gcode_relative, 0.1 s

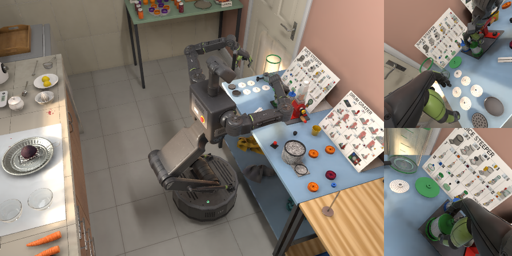R 589 27 80, -1 0 -100, 100 9 -1, 46, tips 15 16 124, 24 77 125, 6 77 125, -10 43 56, -22 42 51. L 451 311 206, 0 1 -100, -92 39 0, 71, tips 15 -4 125, 23 -90 125, 6 -90 125, -10 -40 66, -21 -39 60. Base. Camera -753 -1244 1569, 32 62 -72, 89 -45 0

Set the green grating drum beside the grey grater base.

T1 G91 G1 X-0.5 Y0.9 Z-1.2 A0.0 B0.0 C0.0 S31.1
T2 G91 G1 X0.0 Y0.0 Z0.0 A0.0 B0.0 C0.0 S70.9
